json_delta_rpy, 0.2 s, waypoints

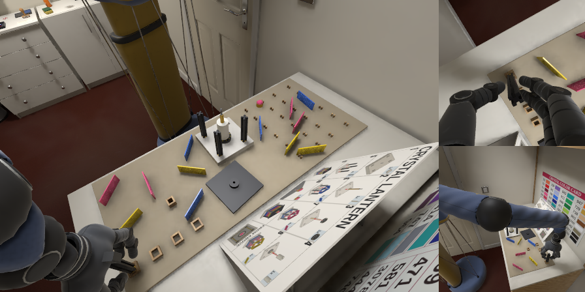R 711 -771 968, -7 3 -100, -64 76 7, 25, tips 0 -25 176, 15 23 178, -15 23 178. Base. Camera 952 -676 1472, -41 45 -79, 80 60 -7

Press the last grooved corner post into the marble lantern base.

{"arm": {"position": {"x": 0.4, "y": 0.0, "z": -18.0}, "rotation": {"roll": -0.1, "pitch": -0.4, "yaw": 0.0}, "grip": 0.14, "thumb": {"thumb_x": 0.0, "thumb_y": 3.0, "thumb_z": -0.5}, "index": {"index_x": 0.0, "index_y": -1.7, "index_z": -0.5}, "middle": {"middle_x": 0.0, "middle_y": -1.7, "middle_z": -0.5}}, "base": {"forward": 0.0, "left": 0.1, "turn_left": 0.0}}
